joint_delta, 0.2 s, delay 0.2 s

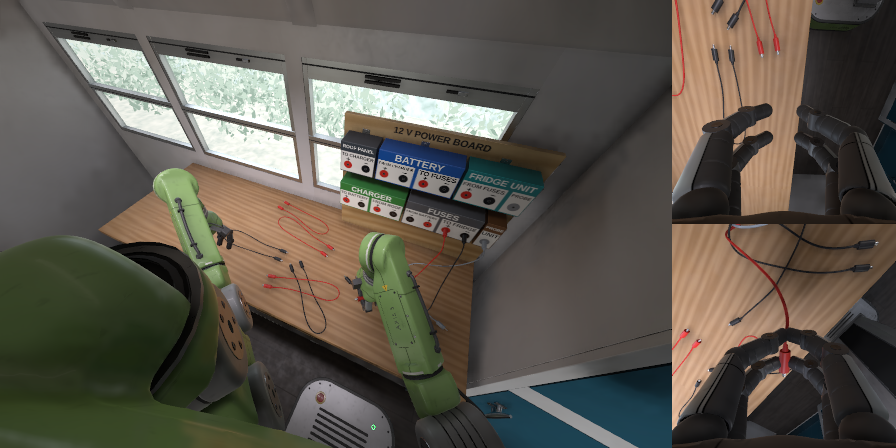R joints -41 -29 87 54 126 137 -48, 385 55 183, 7 2 -100, -80 -59 -7, 0, tips 18 -1 146, 18 8 147, -18 11 145, -18 -11 145. L joints 53 -17 85 49 69 -158 17, 325 527 222, 0 0 -100, -100 -2 0, 26, tips 18 21 147, 18 -21 147, -18 -21 147, -18 21 147. Torso joints 736. Base. Camera 103 33 819, 59 26 -76, 40 -92 0

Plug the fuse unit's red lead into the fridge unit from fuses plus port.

R573501527564437585690500t500539465i500447447m500450457r500548457 L500500502498501499501499t500499500i500500500m500500500r500500500 B500500500
